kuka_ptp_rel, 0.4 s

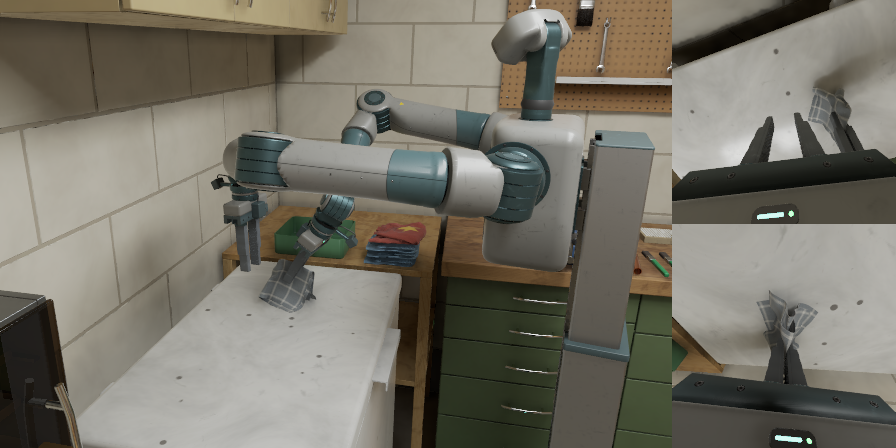R joints 102 5 -126 106 -124 62 -64, 635 29 74, 53 1 -85, -3 100 0, 3. L joints 98 27 -105 84 -80 80 57, 674 157 155, -4 0 -100, 3 -100 0, 38. Torso joints 764. Base. Camera -35 1243 665, 38 -87 -30, -91 -40 1

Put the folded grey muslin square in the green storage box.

R: PTP_REL {A1 3.21, A2 1.44, A3 1.33, A4 1.13, A5 4.20, A6 -0.49, A7 -3.36}
R: GRIP(4.9)
L: PTP_REL {A1 2.42, A2 10.09, A3 -1.12, A4 13.33, A5 -4.21, A6 -1.77, A7 3.12}
L: GRIP(45.3)
SET_torso({t1 -1.2})
